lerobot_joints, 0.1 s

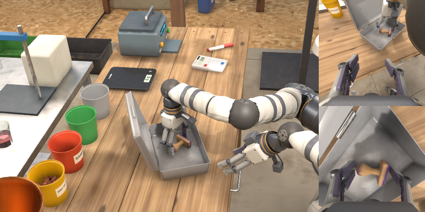R joints 128 -14 -81 95 70 -87 -9, 381 -429 26, -1 3 -100, -94 -35 0, 90. L joints 140 15 84 108 -83 -43 34, 364 -151 147, 28 -65 -71, -92 -39 0, 70. Torso joints 404. Camera 988 564 1047, -39 -71 -59, -84 53 -8
{"right_j1.pos": 127.9, "right_j2.pos": -13.7, "right_j3.pos": -81.1, "right_j4.pos": 94.7, "right_j5.pos": 70.2, "right_j6.pos": -86.7, "right_j7.pos": -8.8, "right_grip.pos": 75, "left_j1.pos": 140.3, "left_j2.pos": 14.7, "left_j3.pos": 83.8, "left_j4.pos": 108.3, "left_j5.pos": -83.0, "left_j6.pos": -43.0, "left_j7.pos": 34.5, "left_grip.pos": 58, "t1.pos": 403.7}

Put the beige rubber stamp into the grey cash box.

{"right_j1.pos": 127.9, "right_j2.pos": -13.6, "right_j3.pos": -81.0, "right_j4.pos": 94.7, "right_j5.pos": 70.3, "right_j6.pos": -86.7, "right_j7.pos": -9.0, "right_grip.pos": 81, "left_j1.pos": 140.3, "left_j2.pos": 14.7, "left_j3.pos": 83.8, "left_j4.pos": 108.3, "left_j5.pos": -83.0, "left_j6.pos": -43.0, "left_j7.pos": 34.5, "left_grip.pos": 58, "t1.pos": 403.7}
